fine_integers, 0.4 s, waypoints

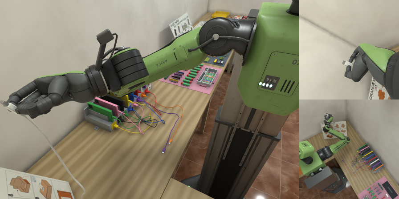R 529 -403 581, 100 0 0, 0 -98 -20, 4, tips 17 33 107, 18 59 108, 7 45 63, -10 43 56. Base. Camera 624 -93 789, -68 -37 -63, -46 89 -2
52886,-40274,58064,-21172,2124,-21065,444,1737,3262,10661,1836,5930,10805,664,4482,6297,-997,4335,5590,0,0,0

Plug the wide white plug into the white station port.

52924,-39359,59362,-20674,1621,-21294,0,1782,4068,10335,2012,4967,10273,662,4484,6288,-995,4338,5583,2,0,1
